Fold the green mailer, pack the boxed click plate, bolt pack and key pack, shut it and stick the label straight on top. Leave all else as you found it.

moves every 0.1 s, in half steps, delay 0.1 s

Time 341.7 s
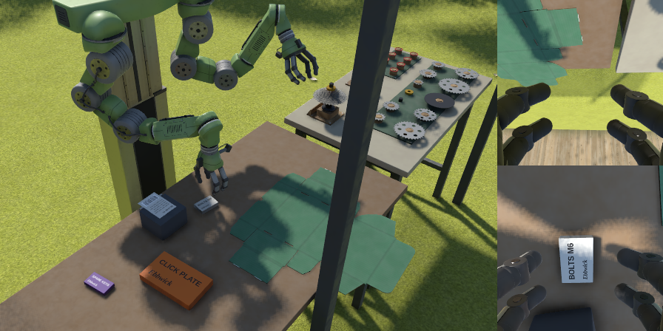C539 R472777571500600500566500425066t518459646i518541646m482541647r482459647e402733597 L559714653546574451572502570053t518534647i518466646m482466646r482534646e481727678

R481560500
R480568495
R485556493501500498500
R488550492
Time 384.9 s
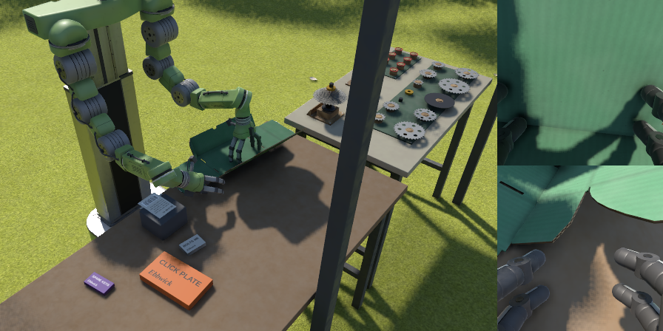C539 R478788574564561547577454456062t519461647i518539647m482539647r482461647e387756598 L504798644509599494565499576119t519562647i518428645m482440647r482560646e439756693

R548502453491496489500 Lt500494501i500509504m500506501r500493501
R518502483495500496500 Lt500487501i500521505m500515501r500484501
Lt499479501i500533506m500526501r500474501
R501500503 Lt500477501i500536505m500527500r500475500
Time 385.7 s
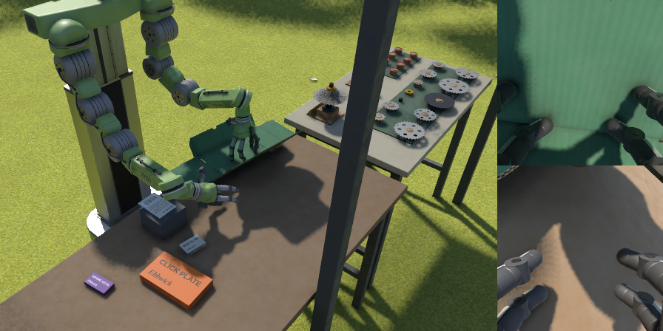C539 R486789566567559546575446461066t519459647i518541647m482541647r482460646e392752593 L503798644508599493565500576105t518555647i518435646m482462648r482538648e439756693

Lt500500501i500511502m500487500r500513500
Lt500501500i500509501m500490499r500511499
Lt500502500i500508501m500493499r500507499
Li500507502m500495499r500505499
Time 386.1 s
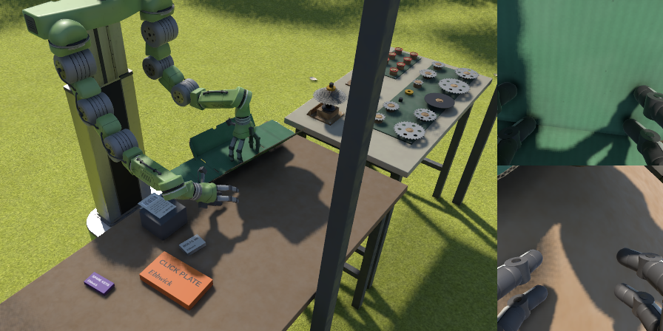C539 R486789566567559546575446461066t519459647i518541647m482541647r482460646e392752593 L503798644508599493565500576105t518556647i518436645m482448648r482552648e439756693

L497528508500496500500t500503500i500506502m500496499r500504499
L496528507500490500500
L494528506498486499500r500502500
L492528506498484499500t501502501m500499500
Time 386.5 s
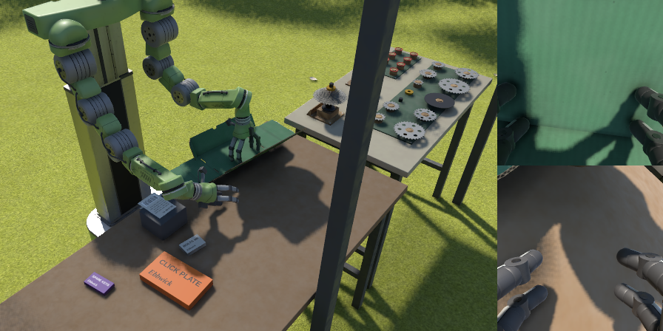C539 R486789566567559546575446461066t519459647i518541647m482541647r482460646e392752593 L503798644508599494563499577106t517557646i518436645m482442647r482557647e439756693

L491528508500484500500i500505502r500501500
L489528507500484500500m500499500
L492528506500486500500
hold
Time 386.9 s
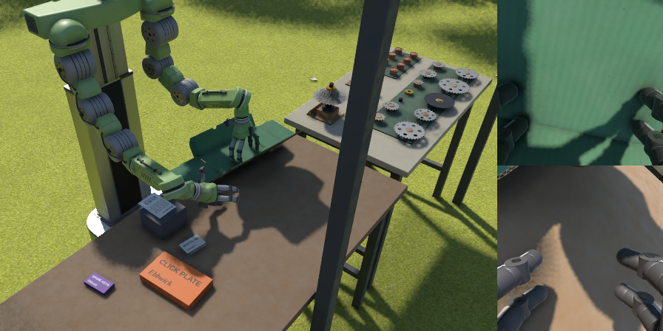C539 R487789566567559546575446461066t519459647i518541647m482541647r482460646e392752593 L503798644509599494557500582109t517562646i518437645m482441647r482559647e438756693

hold
R477504518500514500500 L490528509t502497501
R456504536504526499500i500499500 L487528514
R467506554515522499500 L485528514r500501500
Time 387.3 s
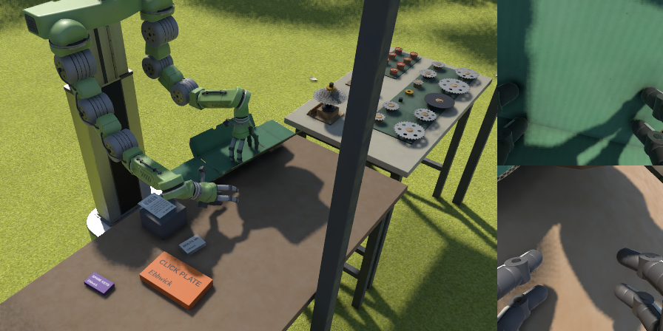C539 R484790568569559542572446456066t519459647i518541647m482541647r482460646e385758600 L502798644509599494555500583110t517563646i518437645m482441647r482559647e438756694

R497502560526510498500m500499500r500501500
R505508561532506500500t500505500i500494500m500493500r500507500 L490528509
R492510554530508504500t500502500i500498500m500498500r500502500
R483508549530510506500t500504500i500495500m500495500r500505500
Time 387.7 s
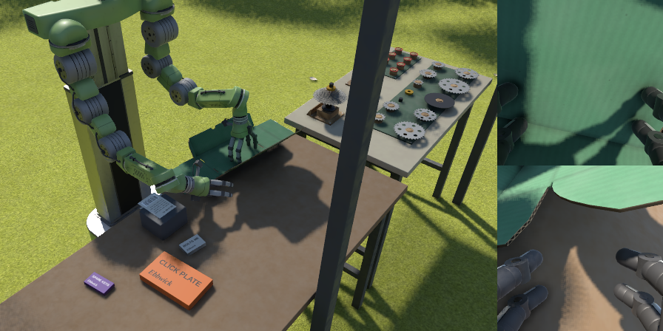C539 R481790579573551545567455441061t519461647i518538647m482538647r482463647e381763607 L501798645509599494554500584110t517562646i518436645m482441647r482559647e437756694

R481502544529514508500t500501500i500499500m500501500r500499500
R484498535528518512500i500500499m500501500
R487494527525520515500t500501500i500500499m500499500r500499500
R490492522524522517500i500500501m500499500r500501500
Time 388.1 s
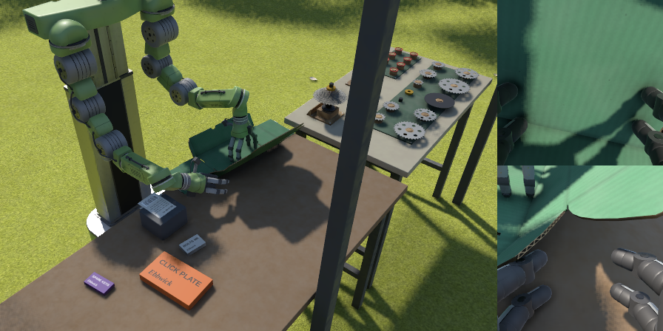C539 R478790587575547546562473427057t519463647i518536646m482537647r482463647e375766613 L501798645509599494554500584110t517562646i518437645m482441647r482559647e437756694

R490492522523524518500t500502500i500499501m500498500r500502500
R489494521523524518500t500504499i500494499m500494499r500506499
R490494524524522517500t500501500i500499500m500499500r500501500
R500494532524524517500
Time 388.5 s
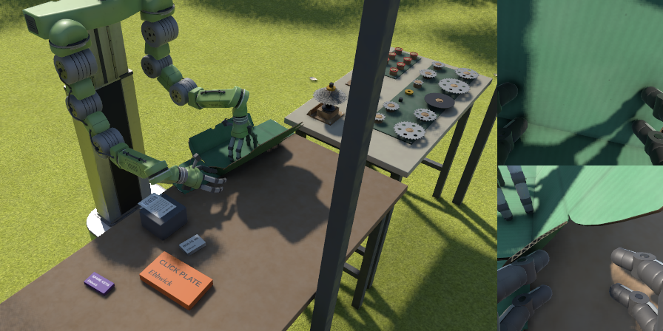C539 R475789591576549542551494414051t519467646i518533646m482533646r482466646e371767618 L501798645509599494554500584110t517562646i518436645m482441647r482559647e437756694

R511494542524524517500t500498500
R522500548525522515500t500498500
R530506548526520511500t500497500m500501500
R538514543527518507500
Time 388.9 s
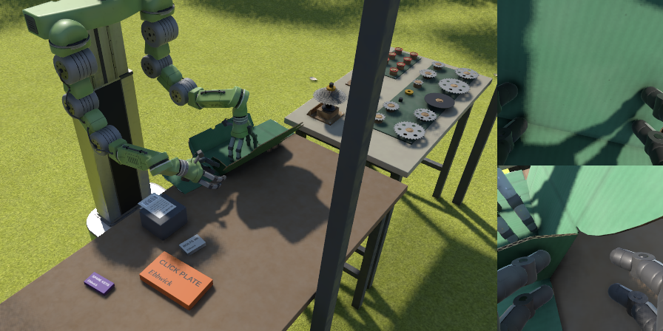C539 R478789599577551538536515408053t519466646i518535647m482535647r482465647e369767622 L501798645509599494554500584110t517562646i518436645m482441647r482559647e437756694

R544518538529516501500t500498501i500499500m500499500r500501500
R545516534528512493500m500499500
R542508533522510486500
R525504521512506489500t500501500
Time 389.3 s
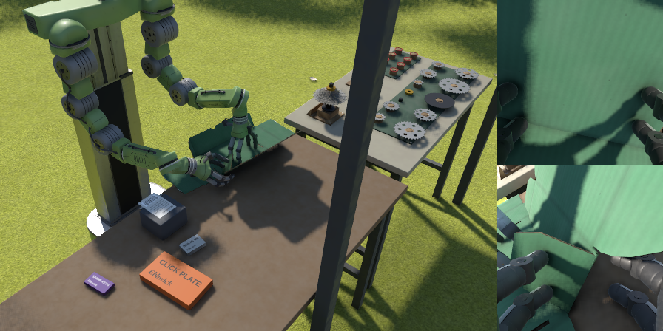C539 R486791606581544539528531409055t519464647i518535647m482535647r482466646e371768623 L501798645509599494554500584110t517562646i518436645m482441647r482559647e437756694

hold
R501500503
Rt500501500
R499500504t500503500i500497500m500497500
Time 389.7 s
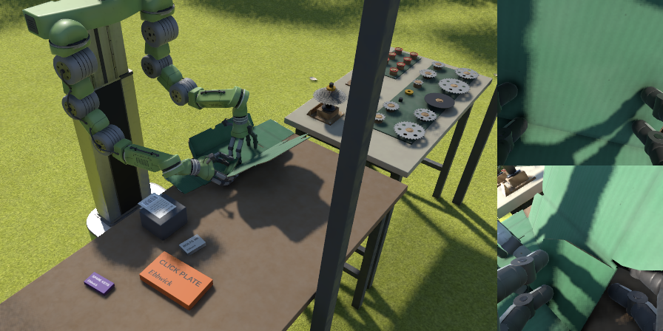C539 R489791609584538540527535410054t519465647i518534647m482534647r482466646e371769624 L501798645509599494554500584110t517562646i518436645m482441647r482559647e437756694

R490498516496496499500t500503499i500495499m500496499r500504499
R480498529492494497500t500506498i500490498m500491498r500509498
R475498536488492498500t500505499r500509499
R476500532482492496500t500507499i500490498m500491499r500510499
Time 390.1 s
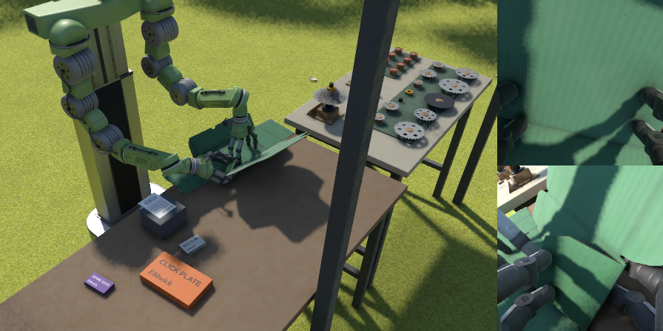C539 R486791612583538540529532410044t519470646i518529646m482528645r482471645e367769627 L501798645509599494554500584110t517562646i518436645m482441647r482559647e437756694

R483504526475490494500t500507499i500490498m500491499r500509499
R490508522469490492500t500508499i500488498m500490499r500510499
R499514523470494496500t500508499i500488497m500487497r500509498
R506518525477498501500t500507499i500489498r500507498
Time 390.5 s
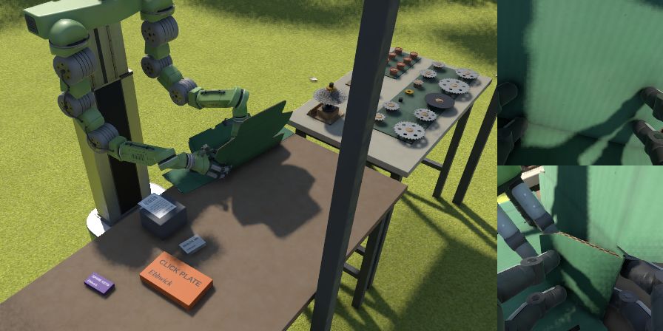C539 R483792617582542538536513408028t519477645i518521645m482523645r482482644e363770630 L501798645509599494554500584110t517562646i518436645m482442647r482559647e437756694

R511522525t500502500i500496500m500493499r500501500
R510524520t500497501i500502501m500496499r500496501
R509524516500500500500t500495502i500504502m500498500r500494503
R508522515496500499500i500504501m500498499r500494502
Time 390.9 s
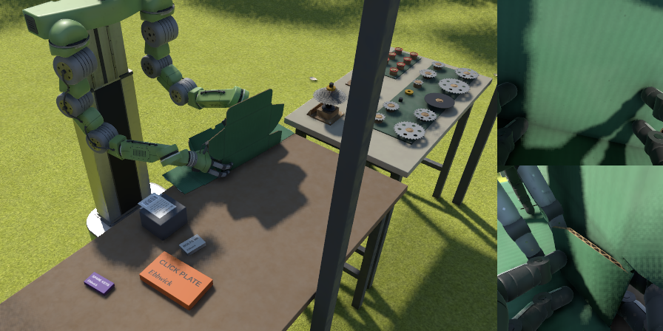C539 R484795620582545535536506407022t519481645i518519645m482523646r482484644e363771630 L501798645509599494555500584110t517562646i518436645m482442647r482559647e437756694

R504520514486500491500t500497501m500499500r500494502
R502518511477500482500i500501500m500499500r500492503
R499518508472500476500m500499500r500491504
R497520508472500476500t500499500
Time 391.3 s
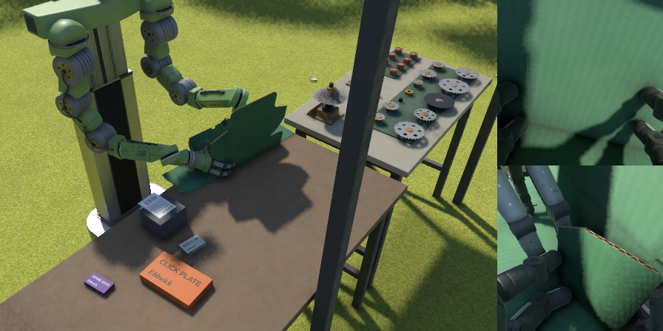C539 R485795622587539530536492407033t519476646i518525646m482524646r482483643e359772632 L501798645509599494554500584111t517563646i518436645m482442647r482559647e437756694

R500520506480502485500
Rm500500501
hold
Ri500499500
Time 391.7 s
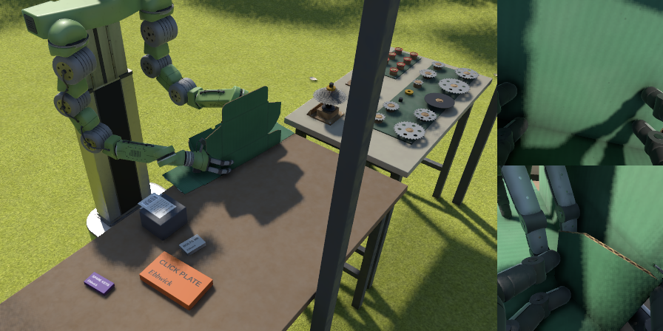C539 R485795622591533526534479408034t519475646i518525647m482524646r482483643e357773633 L501798645509599494554500584111t517563646i518436645m482442647r482559647e437756695

R506522502499500504500
R506522502505500510500t500499500
R506522500510500514500m500500499
R506522500509500511500
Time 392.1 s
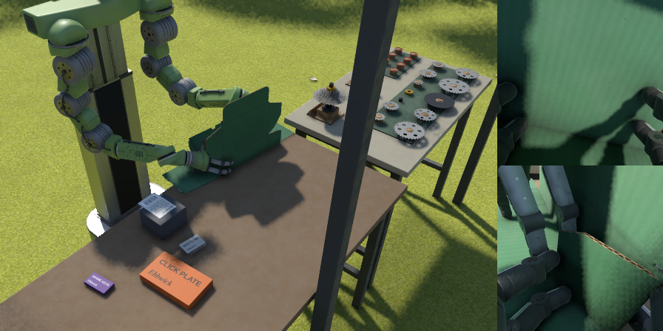C539 R485795622589536528535484408035t519475646i518526647m482524647r482483643e358773633 L501798645509599494554500584111t517563646i518436645m482442647r482559647e437756695

R504522501
Rt500498500i500502500m500503500r500487504
Ri500503500r500485504
Rr500482505
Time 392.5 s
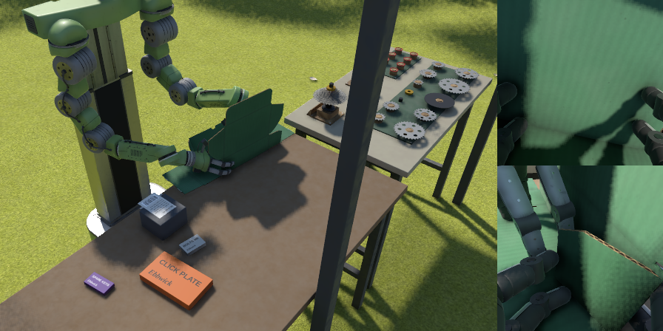C539 R485795622588537529536487407038t519473646i518527647m482526646r482483643e359772633 L501798645509599494554500584111t518563646i518436645m482441647r482559647e437756694

Rr500480505
R504502499500500500500r500479505 L504502499500500500500
Rr500477505
Rr500478504
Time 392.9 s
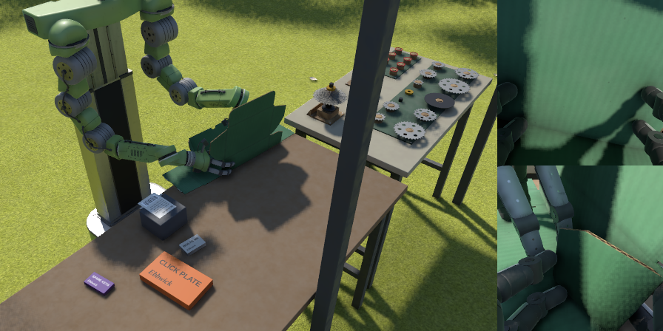C539 R485794621588537529536487407041t519472646i518529647m482527646r482475646e359772632 L501798645508600495554500584108t518561647i518438646m482441647r482559647e437756694

Rr500483502
Ri500499500r500485502 L497504501
R498510506
R495518509499500504500i500498499r500489501 L497516503
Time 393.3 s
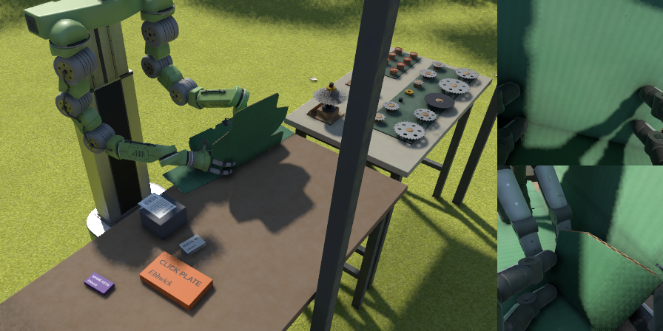C539 R486794621589536529535487407041t519472646i518529647m482527646r482469647e359772632 L501798645509599494554500584107t519561647i518438646m482442647r482559647e437756694

R490530511498500506500 L494530506500496500500
R490536511t500500501i500498500r500490501 L491534508500496500500
Ri500498500
Rr500488501
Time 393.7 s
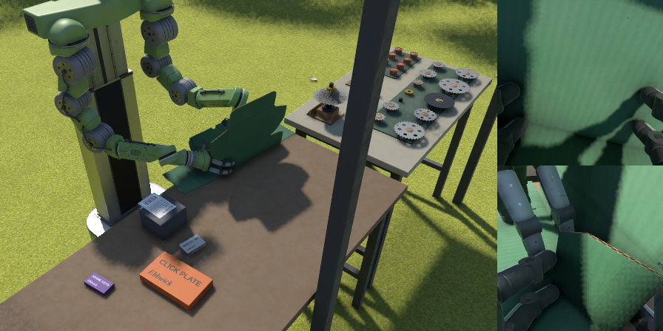C539 R485794622589536528535488407041t519472647i518529646m482527646r482472647e359772633 L501798645510599494553500585107t517561646i518438646m482442647r482559647e437756695

Rt500501500i500497500r500488501
Ri500496500 Lt501496500i500505501m500502500r500498500
L501522509500510500500t501492501i500511502m500508501r500491501
L510504514499526497500t501484501i500521502m500518501r500482500
Rt500501499 L519486519497532497500t501476501i500535501m500529499r500470499
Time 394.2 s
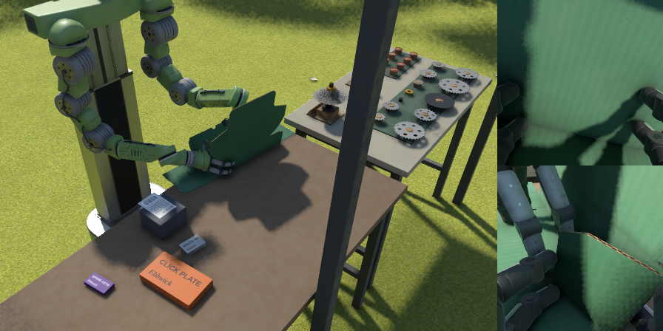C539 R485794622589536529535488407040t519472647i518529646m482527646r482472647e359773633 L501798646509599494557500582104t518558646i518438645m482446647r482554648e437756695

L524470523495532496500t500472498i500542497m500536495r500464495
Ri500496500 L524458540494506504500t500508499i500491499m500488499r500512499
Rr500489502 L522458565496472513500t500511500i500487500m500485500r500515500
L523460582497448520500t500515501i500478501m500477501r500523501
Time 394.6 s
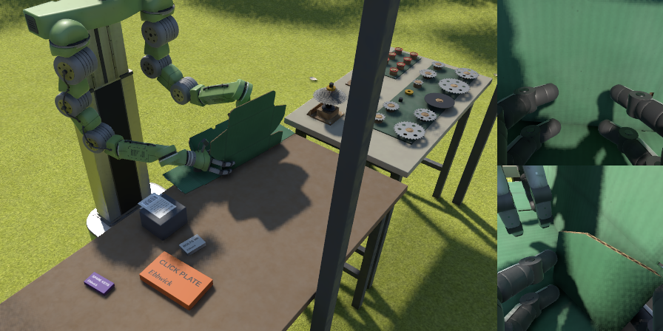C539 R486794622589536529535488407040t519472646i518528646m482527646r482472646e358773633 L505793651508599490568502573049t519536646i518471646m482472646r482527646e438755697

L524460586498442525500t500499500i500495500m500495500r500505500
L524458586498442525500t500501500i500496500m500496500r500505500
Ri500497500 L522460585499442523500t500498500i500501500m500500499r500500499
L524468578499442523500
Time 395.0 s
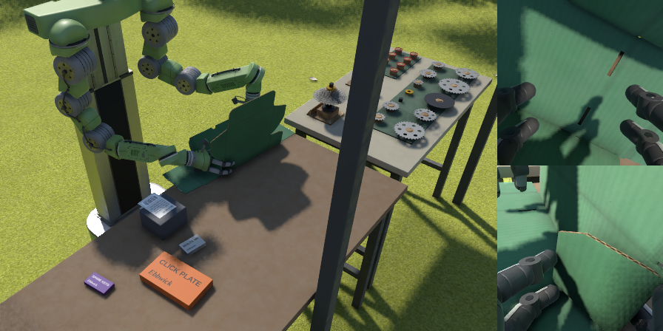C539 R486794622589536529535488407039t519472646i518528647m482527646r482472646e359772633 L510783670495599487529513595081t519548647i518452647m482452647r482548647e444741702

Rt499500500 L528476568497442522500i500501500
Rr500490502 L533492553497442522500t500499500i500502500m500503501r500497501e540468518
L536506537497442522500t500491499i500512499m500513500r500487500e545484515
L539514528497442522500t500498499i500502499m500504500r500496500
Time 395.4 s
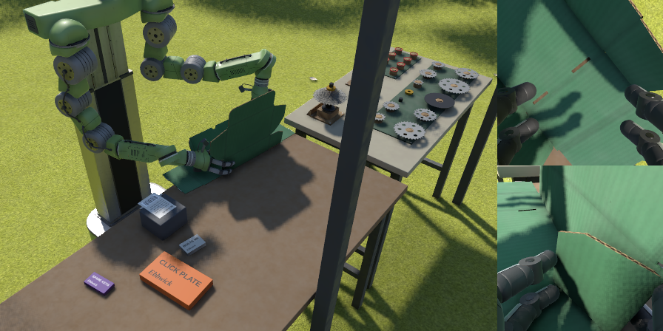C539 R485794622589536529535488407040t518472646i518528647m482527646r482472646e359772633 L516779683485597481486517597078t519547647i518454647m482454647r482546647e452734706

Rt501500500 L540516526497442522500t500497500i500505500m500506500r500494500
L537516527495442521500t500499500i500500501m500499500r500501500
L538516525495442521500t500499500i500501500m500501500r500499500
L540514512497442520500t500499500i500501500m500502500r500498500
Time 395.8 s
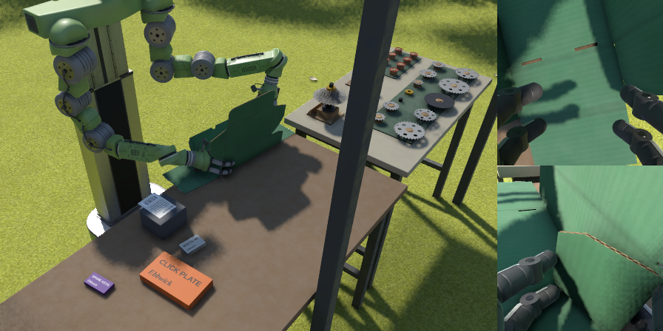C539 R485794622589536529535488407040t518472646i518528647m482527646r482472646e358772633 L522782688480594471450515585068t519542646i518459647m482460647r482540647e459731709

L545514492499442521500t500492500i500512499m500512499r500488499e542498508
Re497508501 L546514469499444521500t500497500i500503500m500503500r500497500e542510500
Re497502501 L549514455499442523500t500497500i500504500m500504500r500496500e542514493
R492534504494498506500e497496501 L550510447499442523500t500489498i500515497m500515497r500485497e542508489
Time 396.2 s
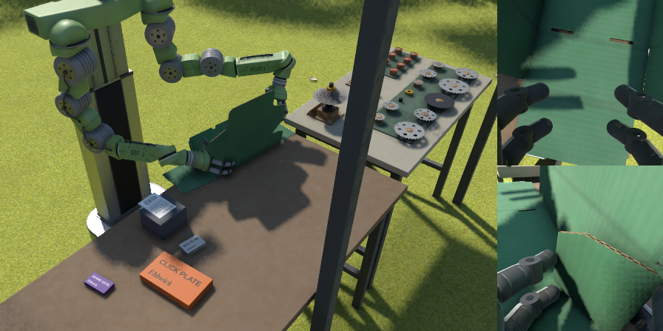C539 R485794622589536529535488407040t519472646i518528647m482527646r482472646e358773633 L531785687479590461418505557056t519537646i518466646m482467646r482533646e468730711

L548512445499442523500t500497500i500502500m500501500r500499500
L550512445499444521500i500501500m500501500r500499500
L550514447499444521500t500501501m500494501r500506501
Rr500491502 L534526463499460515500i500498501m500497501r500503501
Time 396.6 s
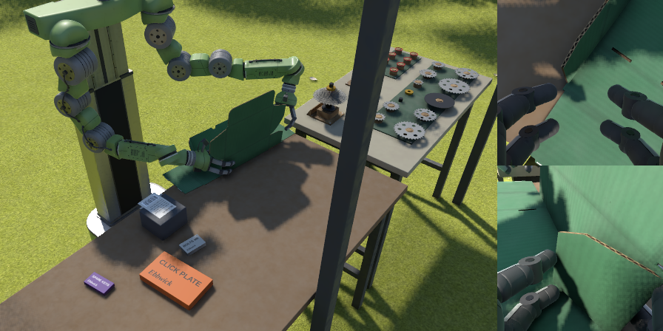C539 R485794622589536529535488407040t519472646i518528647m482527646r482472647e358772633 L542787676481586452403489520047t519533646i518470646m482471646r482529646e477730709

L511540485
L496542501501496498500
Rt500500501 L492532506
Rr500491503 L488516511
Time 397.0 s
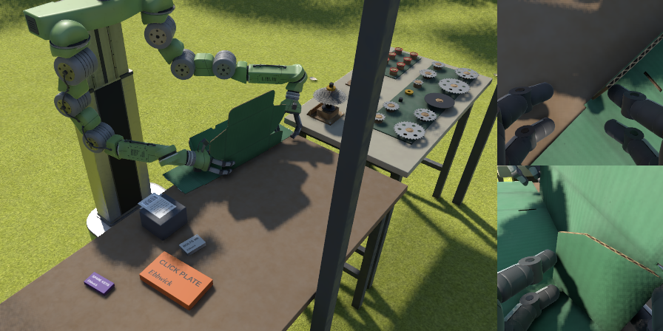C539 R485794622589536529535488407039t519472646i518528647m482527646r482472647e358772633 L546794672484585449402482502048t519532646i518468647m482468647r482532647e480731707

L483508518500500500500
R492534504496496507500 L478508522499498502500
R494534504496492507500r500491502 L478508522499494502500
R496534505494488506500 L478510522501490503500
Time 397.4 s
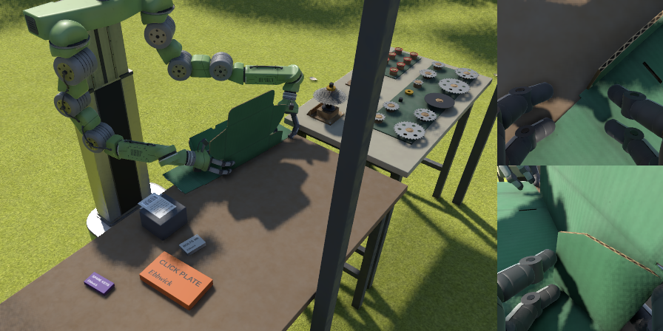C539 R485794622589536529535488407040t519472647i518527647m482527646r482472647e359772633 L543795675486585449401484501048t519532646i518468647m482468646r482532647e476733709

R497534503494488506500t500501499i500498500 L477510524501488503500
R497534503494488506500r500491501 L477510524501490503500
R497534501494488504500r500492501 L477510524501490504500m500502500
R497534501494490504500r500493501 L481510519501492504500
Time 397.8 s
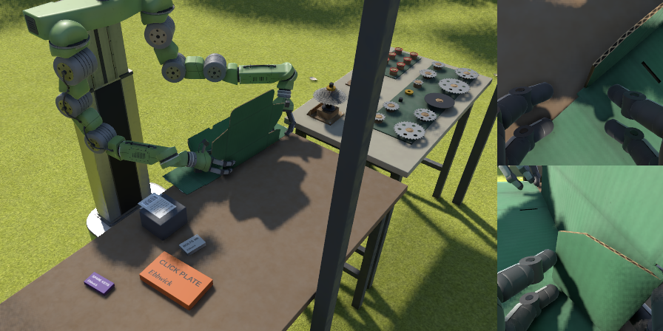C539 R485794622586536537543488411039t519472647i518527647m482527646r482470647e362772631 L539795679491585448401485493048t519532646i518468647m482467646r482532647e468737711

R497534503t499501500 L485510514501494504500
R497534503494496506500i500499500r500496501
Lm500503501
Rr500497502
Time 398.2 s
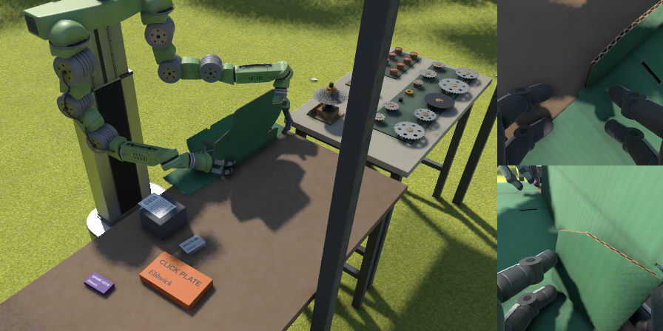C539 R486794623584536540547489412038t518473647i518527647m482527646r482469647e363772630 L537795681492584447402485490048t519532646i518468647m482467646r482532647e466737712

Rr500498502
Rt501500500 Lm500503500
Ri500499500r500499501 L498496499
Re497502503 L503476497t500501500i500499500m500502500r500501500e505496497
Rt500499500r500499501 L516458501499506496500e512492502
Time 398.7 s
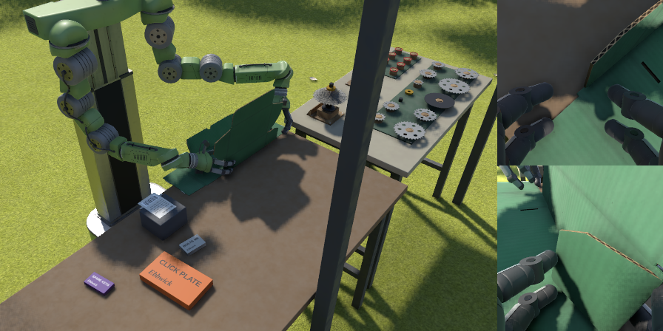C539 R486794623584537540547489412039t518473647i518527647m482527646r482470647e363772630 L537794681492585447402484490048t519532646i518468647m482466647r482532647e466737712

Ri500499500r500500501 L530450510494514485500e518486508
Re497504503 L544454515490524473500t500504500i500496500m500496500r500503500e525488513
Rr500501501 L554464514487534464500t500501500i500499500m500498500r500501500
L565478490484538459500t500506500i500494500m500493500r500506500
